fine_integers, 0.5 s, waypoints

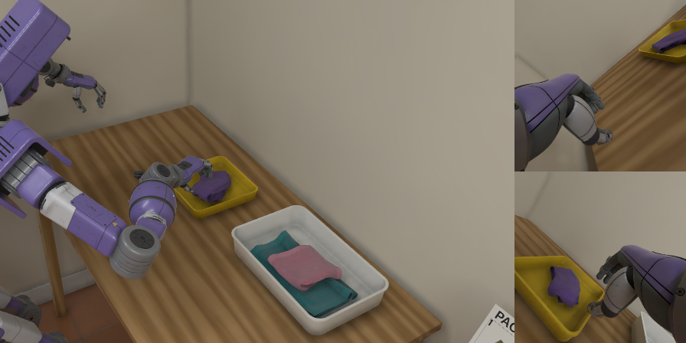R 560 -210 937, 49 9 -87, 85 19 50, 45, tips 15 17 124, 21 77 125, 4 77 125, -13 78 122. L 533 314 973, 16 -6 -98, -92 34 -17, 41, tips 15 -19 124, 21 -74 126, 4 -75 125, -12 -75 122. Base. Camera -404 -1393 2022, 59 57 -57, 72 -69 5
55981,-20966,93668,17237,21407,5627,4547,1502,1668,12418,2126,7701,12511,395,7730,12530,-1270,7771,12161,53292,31350,97280,-17307,24908,-2181,4061,1514,-1881,12406,2075,-7433,12555,398,-7451,12534,-1217,-7482,12156,0,0,0

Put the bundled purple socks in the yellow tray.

50450,-26353,96766,18407,23723,2560,4544,1512,1654,12418,2122,7705,12509,399,7692,12480,-1268,7786,12163,53303,31337,97241,-17309,24907,-2170,4087,1510,-1848,12414,2083,-7475,12543,409,-7512,12544,-1214,-7488,12153,-3,-2,0
